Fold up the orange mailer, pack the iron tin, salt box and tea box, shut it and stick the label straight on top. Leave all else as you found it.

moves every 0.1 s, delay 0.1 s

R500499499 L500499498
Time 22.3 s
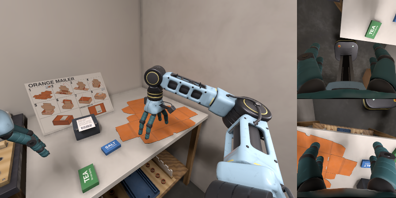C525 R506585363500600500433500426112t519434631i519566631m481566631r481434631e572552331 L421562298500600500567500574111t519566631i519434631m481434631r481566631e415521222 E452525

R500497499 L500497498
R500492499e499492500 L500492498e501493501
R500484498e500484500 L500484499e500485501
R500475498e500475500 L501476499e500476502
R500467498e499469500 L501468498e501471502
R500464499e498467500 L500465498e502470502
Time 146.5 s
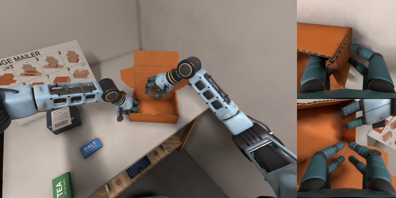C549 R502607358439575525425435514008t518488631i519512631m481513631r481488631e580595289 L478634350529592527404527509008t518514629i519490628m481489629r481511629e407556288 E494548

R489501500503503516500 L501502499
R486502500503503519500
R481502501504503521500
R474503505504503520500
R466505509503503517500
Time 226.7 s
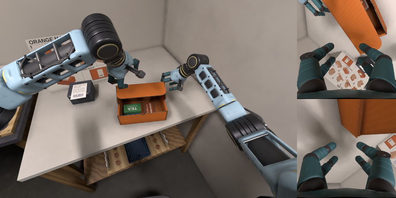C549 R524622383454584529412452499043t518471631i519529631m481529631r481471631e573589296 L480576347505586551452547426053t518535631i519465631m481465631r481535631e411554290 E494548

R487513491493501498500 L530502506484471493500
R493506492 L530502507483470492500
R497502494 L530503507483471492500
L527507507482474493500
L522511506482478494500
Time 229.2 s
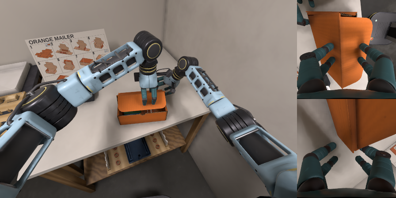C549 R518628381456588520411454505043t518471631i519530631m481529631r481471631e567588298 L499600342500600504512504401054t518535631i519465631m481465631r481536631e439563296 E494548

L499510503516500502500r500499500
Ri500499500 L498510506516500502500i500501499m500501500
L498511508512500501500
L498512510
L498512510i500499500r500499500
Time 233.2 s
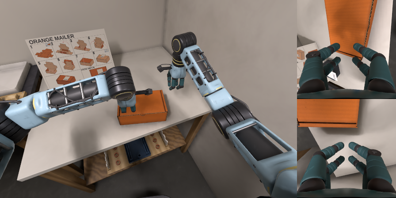C549 R531609368499600506487494599008t518488631i519512631m481512631r481488631e563583301 L478603339495587549510550414028t518522631i519478631m481478631r481522631e410568288 E494548

hold
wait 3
R499499498 L499499499
hold
hold
L499500499
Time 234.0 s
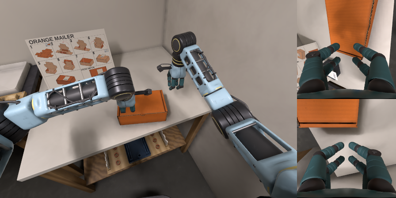C549 R531608368500600506488494599008t518488631i519512631m481512631r481488631e562583301 L478603339494587549510550414028t518522631i519478631m481478631r481522631e410568288 E494548

hold
hold
L488500501503499500500
L474500502506498501500
L457500504509497501500
L445501505511497502500e458497471
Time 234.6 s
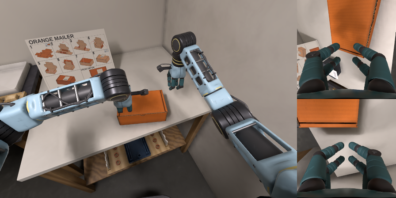C549 R531608368499600506488494599008t518488631i519512631m481512631r481488631e562583301 L473603339493585552511553416028t518522631i519478631m481478631r481522631e407568286 E494548

L438501507513497502500
L435501508514496503500
L434503508514496503500
L434504507514496503500
L434508507514496503500
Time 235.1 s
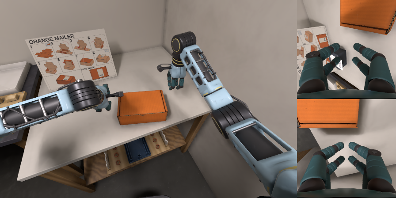C549 R531608368499600506488494599008t518488631i519512631m481512631r481488631e562583301 L449604343488574566513567427028t518522631i519478631m481478631r481522631e390567272 E494548

L435511507514496503500
L436515507514496503500e476494456
L438518508514497503500
L442524508515497504500
L449529509516497504500
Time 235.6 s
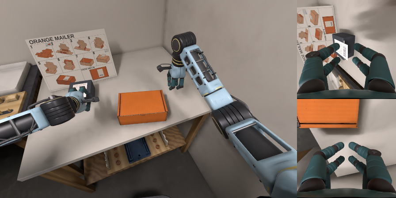C549 R531608368500600506488494599008t518488631i519512631m481512631r481488631e563583301 L423609347482560578514580442028t518522631i519478631m481478631r481522631e378566254 E494548

L464533508516498504500
L479532508514499504500
L493524505510500503500
L499513502
hold
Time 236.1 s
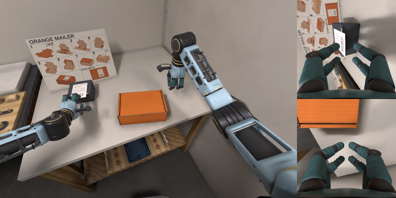C549 R531608368500600506488494599008t518488631i519512631m481512631r481488631e563583301 L411620351478544587511590458028t518522631i519478631m481478631r481522631e377569248 E494548

hold
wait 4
L502499499
hold
L502499499
hold
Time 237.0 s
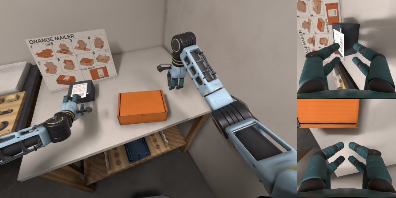C549 R531608368500600506488494599008t518488631i519512631m481512631r481488631e562583301 L412621351478542588510591459028t518522631i519478631m481478631r481522631e377571248 E494548

hold
L499501508t500497499i500503499m500503499r500497499
L496503517500501500500t500494498i500508498m500508498r500492498
L494504525t500498500i500502500m500502500r500498500
L493504526t500496499i500505499m500505499r500494499
L495503519t500500501i500501500m500500501r500499500
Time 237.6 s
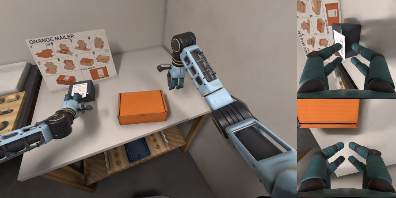C549 R531608368500600506488494599008t518488631i519512631m481512631r481488631e562583301 L411621355478542588510591459020t519518630i519482630m481482630r481518630e378572250 E494548

Lt500501501i500498501m500498501r500502501
hold
L500499500t500495500i500503501m500504500r500497501
Lm500504500
Lt500495500i500505500m500505500r500495500
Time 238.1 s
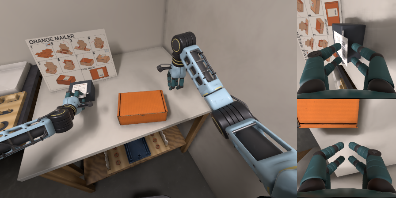C549 R531608368500600506488494599008t518488631i519512631m481512631r481488631e563583301 L409622360479543588510590459020t518518631i519482631m481482631r481518631e379573253 E494548

Lt500495500i500505500m500504500r500495500
Lt500495500i500505500m500504500r500495500
Lt500495500i500505500m500504500r500495500
Lt500495500i500505500m500504500r500495500
Lt500495500i500505500m500504500r500495500
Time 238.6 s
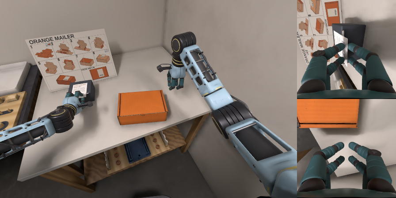C549 R531608368500600506488494599008t518488631i519512631m481512631r481488631e563583301 L409622360479543588510590459003t518509631i519489631m481488631r481510631e379573253 E494548

Li500505500m500504500r500495500
Li500500499m500505500
Lt500496498i500506497m500504498r500496498
L501497500t500493496i500511494m500509495r500491495
L501495499t500491495i500516493m500513493r500487493
